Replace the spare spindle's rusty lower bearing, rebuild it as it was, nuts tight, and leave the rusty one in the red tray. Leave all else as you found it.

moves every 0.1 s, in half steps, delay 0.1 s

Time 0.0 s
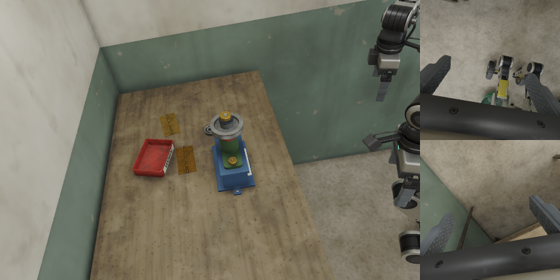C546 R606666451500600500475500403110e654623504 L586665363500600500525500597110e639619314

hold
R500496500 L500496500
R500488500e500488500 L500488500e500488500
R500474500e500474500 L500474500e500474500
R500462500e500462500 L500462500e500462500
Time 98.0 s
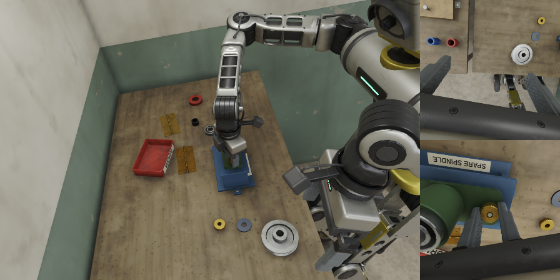C546 R493693413499600503562503422024e509621479 L527623315472596501504500600110e607589290

R500498500502410496500e500498500
R500498500501454498500
hold
hold
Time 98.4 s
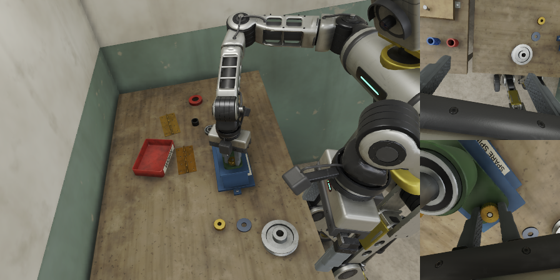C546 R493693413499600504593502463024e508621479 L526623315473596501504500600110e607589290

hold
R500500500500500500511
hold
hold
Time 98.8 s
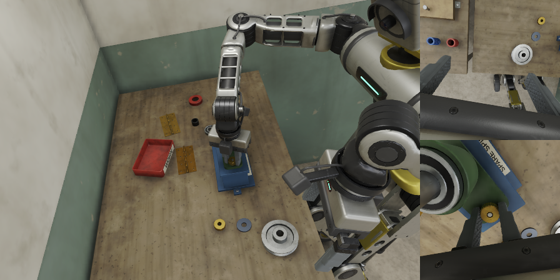C546 R492693413499600503593502464035e508621479 L526623315473596501504500600110e607589290

hold
R500500500500526500500
R500500500499570502500
R500500500499602502500e501492498
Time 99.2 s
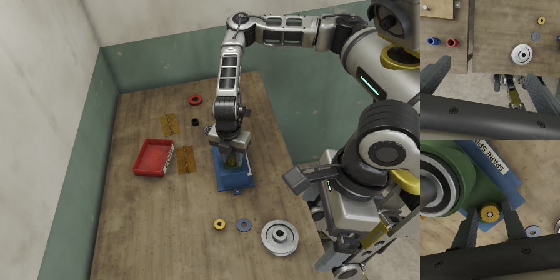C546 R492693413499600503583502444035e508621479 L526623315473596501504500600110e607589290

R500500500500614504500
R500498500500616504500
R502500501500616504500
R502500501498616504500
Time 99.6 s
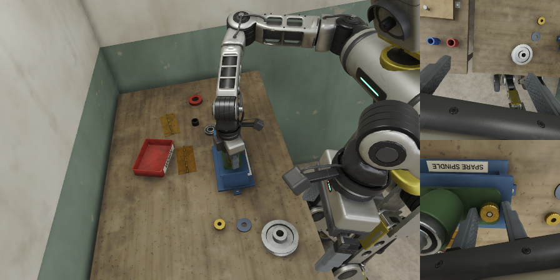C546 R492693413499600504513504401035e509619479 L526623315472596501504500600110e607589290

R500500500498616504500
R500500500501616503500e500490496
R500500500501616503500
R500500500500616504500
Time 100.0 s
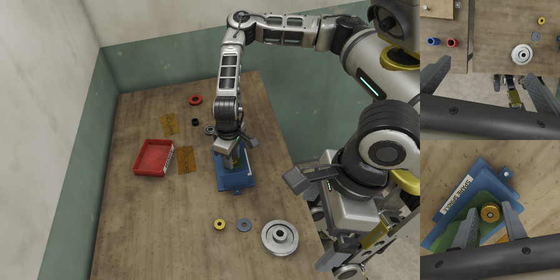C546 R493693413500600504435503424035e509618478 L526623315473596501504500600110e607589290

R500500500498616504500
R500500500500614504500
R500500500500614504500
R500500500500616504500e501490498
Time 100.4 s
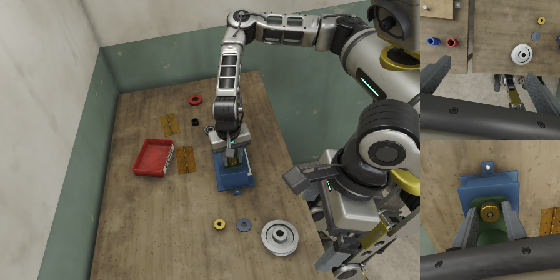C546 R493693413500600504400500498035e509618478 L526623315473596501504500600110e607589290

R500500500500616504500
R500500500500616504500
R498500499500616504500
R500500500500616504500
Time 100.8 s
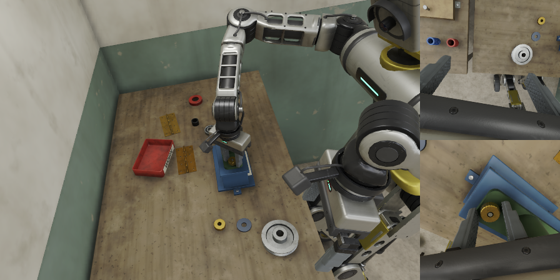C546 R493693413500600504433497574035e509617478 L526623315473596501504500600110e607589290

R500500500500614504500e501490498
R500500500500614504500
R500500500500616504500
R500500500498596504500
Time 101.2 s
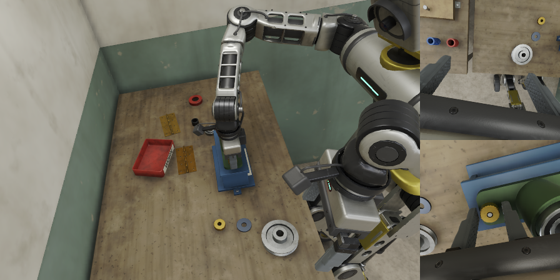C546 R492693413499600504499496600035e509615478 L526623315473596501504500600110e607589290

R500500500499558502500
R500500500500524500465
R500500500500508500500
hold
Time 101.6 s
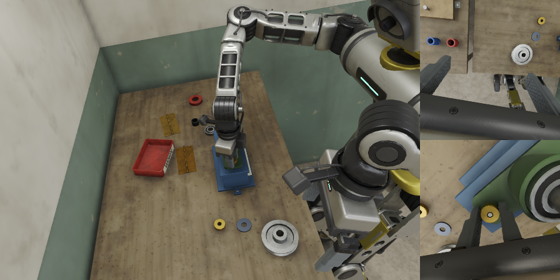C546 R492693413500600503537497593024e509615478 L526623315473596501504500600110e607589290

hold
R500500500500474500500
R500500500501428498500e500498500
R500500500500394496500
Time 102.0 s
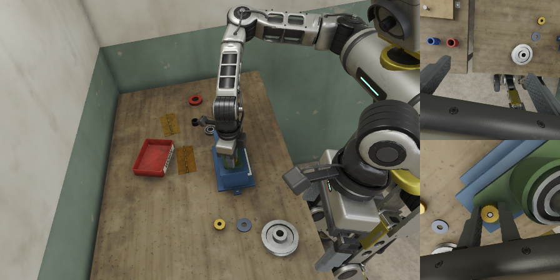C546 R492693413499600503515497599024e509615478 L526623315473596501504500600110e607589290

R500500500501384494500
R500500500503384495500
R500500500502382496500
R500500500502382496500e500502500
